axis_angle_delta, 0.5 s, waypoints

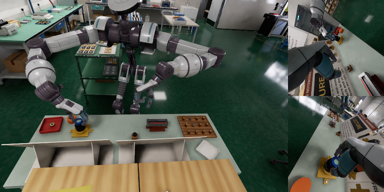R 724 -86 105, 0 1 -100, -7 100 1, 51, tips 22 22 153, 30 94 154, 6 93 154. L 581 285 212, 41 13 -90, -32 95 -1, 23, tips 22 -28 154, 22 -88 155, 9 -54 92. Camera 1249 416 826, -77 -15 -62, -24 97 7

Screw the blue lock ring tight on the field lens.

right position: 0.0 -0.2 0.0; rotation: 0.00 0.00 1.00 60.0; gripper: 5.1; thumb: 0.0 0.0 0.0; index: 0.0 0.0 0.0; middle: 0.0 0.1 0.0
left position: 0.0 0.0 -0.1; rotation: -0.83 0.55 -0.07 0.1; gripper: 2.3; thumb: 0.1 -0.1 0.0; index: 0.0 0.0 0.0; middle: 0.0 0.0 0.0
